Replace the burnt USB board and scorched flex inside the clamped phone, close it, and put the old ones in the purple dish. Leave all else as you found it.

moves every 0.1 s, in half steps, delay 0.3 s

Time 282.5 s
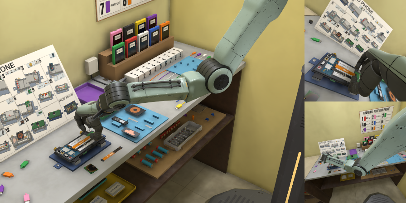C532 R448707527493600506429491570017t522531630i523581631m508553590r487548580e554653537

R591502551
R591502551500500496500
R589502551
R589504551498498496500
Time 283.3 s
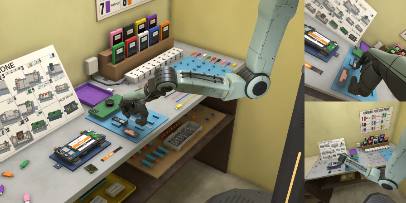C532 R490707550496600503427495569018t522530628i523582631m508553590r487548580e598668556

R514536508
R502524502
R500508500
hold
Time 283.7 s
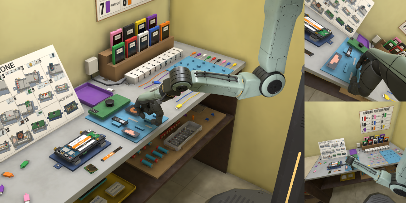C532 R499714556498600502427497569018t522530628i523582631m508553590r487548580e608669559

hold
R500508498
R500516498
R500516498
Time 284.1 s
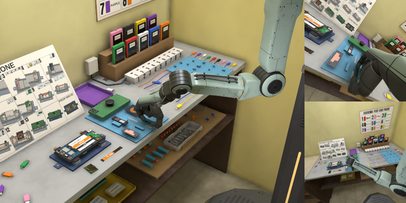C532 R499715556498600502427497569018t522530628i523582631m508553590r487548580e608669559

R500514500
R500510500
R500508500
hold
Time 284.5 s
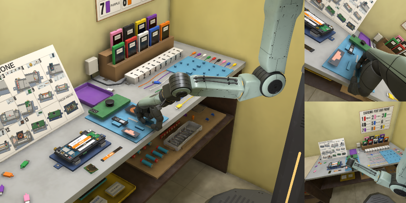C532 R499719555498600502427497569018t522530628i523582631m508553590r487548580e608669559

hold
Rt500501500i500498500
Rt500505500i501495500
R500502500500498500500
Ri501495500
Ri500495500
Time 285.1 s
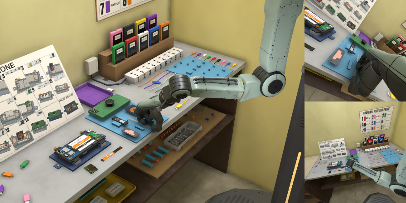C532 R499720555498600502427497569016t522531628i523581630m508553589r487548580e608668559

Rt500497500i500499500
Rt500500499i500498499m500500498r500500498
Rt501503498i501496498m500500496r500500496
Rt501505499i501495498
Rm500500496r500500496
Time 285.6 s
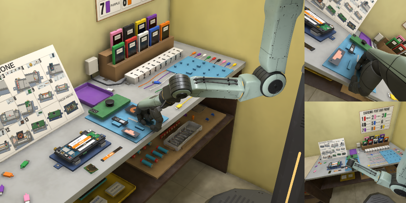C532 R499720555498600502427497568013t522533628i524577630m508553589r487549579e608668559

Rt500504499i501494498m500500496r500500497
R500498500m500500496r500500497
R500492500m500500496r500501497
R500484500
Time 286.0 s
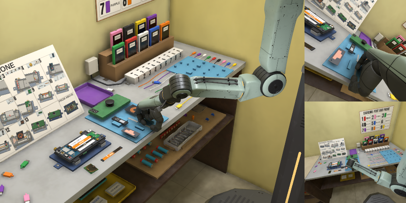C532 R499720555498600502427497568012t523534628i524577630m508553584r487549574e608668559

R500480500t499502499i500496499m500500496r500501497
R500478500t499501499i500497499m500501498r500501498
R500480500m500501500r500501500
R498488500t500501499m500500502
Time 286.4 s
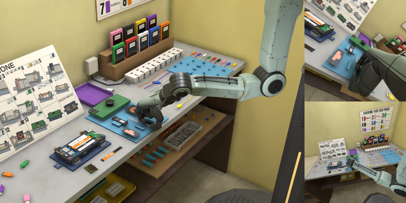C532 R499717555498600502427497568012t523534629i524577631m508553579r487550571e608669559

R500496500m500499503r500500502
hold
hold
R496484498
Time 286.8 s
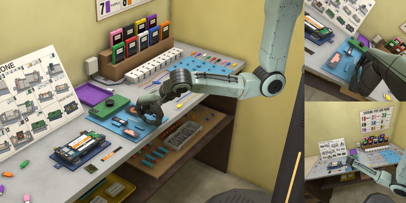C532 R499714555498600502427497568012t522534629i523577631m508553579r487551571e608669559

R486468494
R460468481
R436478467
R419488459r500499501
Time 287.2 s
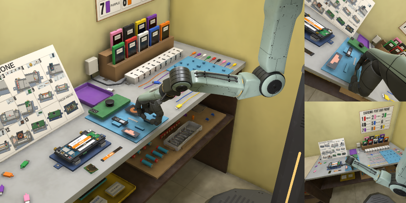C532 R498710555498600502427497568012t522534629i523577631m508553581r487550572e606669558

R411496455498502500500
R409498455t500502499
R409498455i501496498m500500499r500501498
R409498455t500503498m500501498
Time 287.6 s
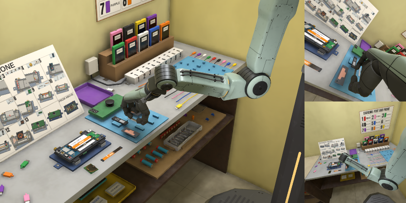C532 R481707546498600502427498569012t522534629i523577631m508553581r487549573e588667553

R409498455t500504498i501495498m500501497r500501497
R417502457498500502500m500501497r500501497
R428504463m500500497
R448512475m500500498
